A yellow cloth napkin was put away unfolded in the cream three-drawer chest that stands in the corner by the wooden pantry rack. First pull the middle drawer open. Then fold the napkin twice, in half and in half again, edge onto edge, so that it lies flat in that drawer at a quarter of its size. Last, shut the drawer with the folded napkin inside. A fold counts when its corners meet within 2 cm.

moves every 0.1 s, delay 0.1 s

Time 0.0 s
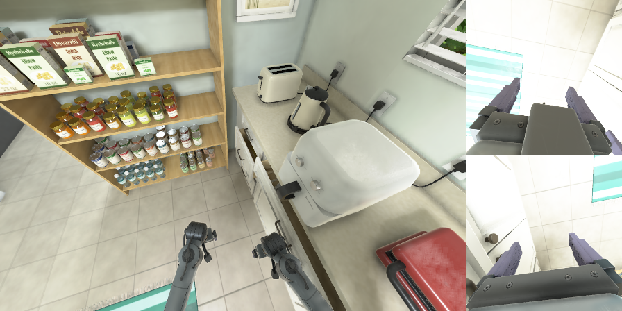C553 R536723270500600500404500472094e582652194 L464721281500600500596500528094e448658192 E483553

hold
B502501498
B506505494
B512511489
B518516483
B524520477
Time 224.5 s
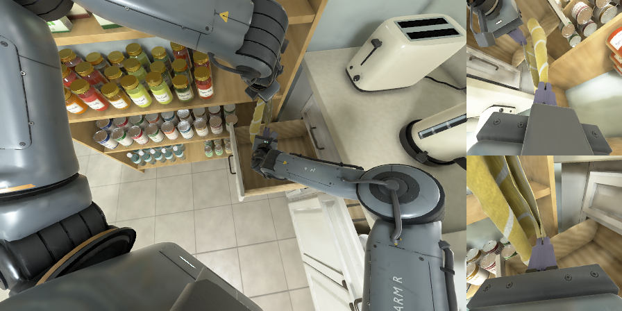C569 R538662344523538590597500476001e568572257 L523607346520587546431479569002e440519311 E531569

hold
hold
hold
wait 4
R499499498499500500500 L500500501500501501500
R498497495498500500500 L499501501500503502500
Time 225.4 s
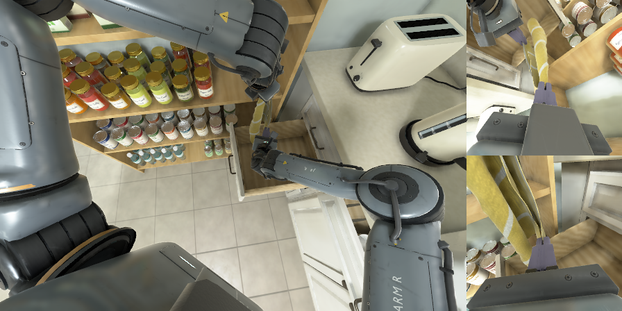C569 R538662344523538590597500476001e568572257 L523607346520587546431479570002e441519311 E531569

R497496492497501500500 L498501501500506503500
R495495488495501499500 L498502502500508504500
R493493484493501499500 L498503503501510505500
R492491480492502499500 L497504503501513507500
R491491479491502499500 L497504503500514508500e497504503
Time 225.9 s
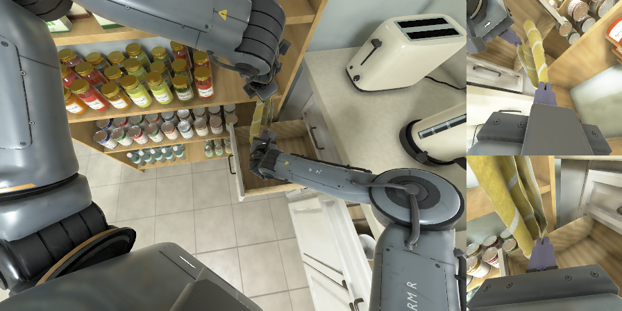C569 R534659336525547585596496474001e575573253 L522608348519588543447473580002e440519311 E531569

R491490479490502498500 L497504504500515508500e497508506
R492489478490502498500 L497505504501515508500e498506505
R494489478490501498500 L498505504501515508500e501502501
R497489478489500497500e498510500 L499506504501515508500e503501500
R498488479488499497500e493496505 L501507505502514507500e503505503
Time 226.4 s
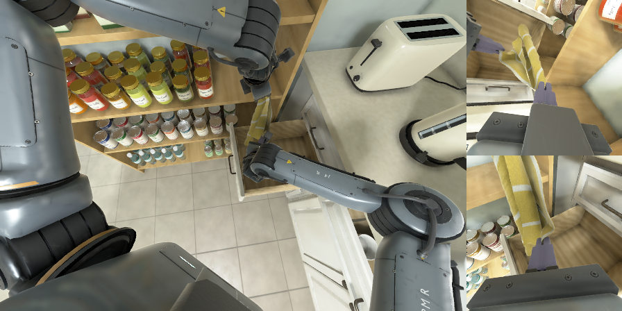C569 R530652324528562573596488474001e579581250 L520611350517591539477466591002e440521313 E531569

R499487479487498496500e492482507 L502508505503514507500e503509506
R502487478486498496500e492473507 L503509504503515507500e504508505
R503487478485497496500e493465506 L503509505502515507500e506504502
R503487479485496495500e493461504 L503510505502515507500
R504487479485496496500e494461502 L504510504503515506500e506507503
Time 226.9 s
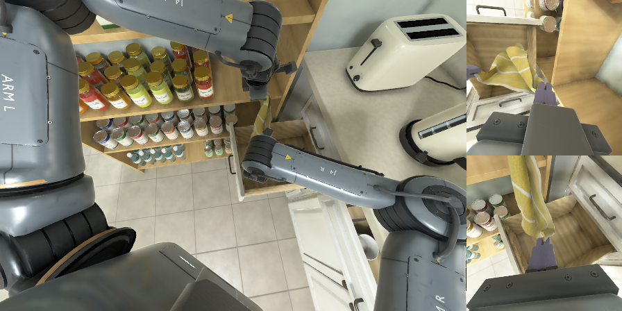C569 R531646313529576559596477483001e576566253 L521616352516591538505461592002e443525315 E531569

R504487479486496496500e496464499 L505510504503514506500e504512506
R504487482486496497500e497468497 L505510504503514506500
R505488485486495497500e498470495 L505509504503513506500
R506488487487494498500e500472493 L506509503502513505500
R506489488487494499500e500473492 L507510502502513505500e506508503
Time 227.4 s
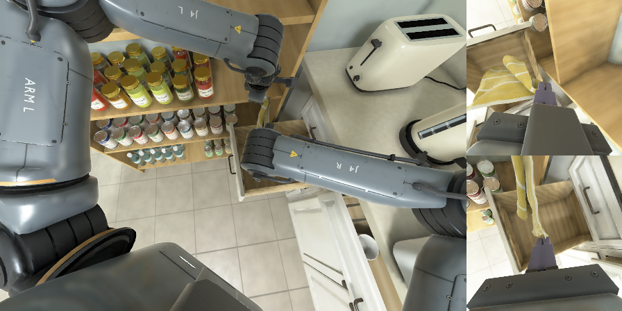C569 R533638303529587540595468499001e575548251 L524621355516591539533458584002e447528316 E531569

R506489489487494499500e499474492 L507509502503513505500e505512506
R507489490487494499500e496476493 L507510502503513505500
R506489490488494499500e496476492 L507510503502512505500
R506489490489494499500e495477492 L507509503502511504500
R505491492490494500500e496481493 L506508502502510503500
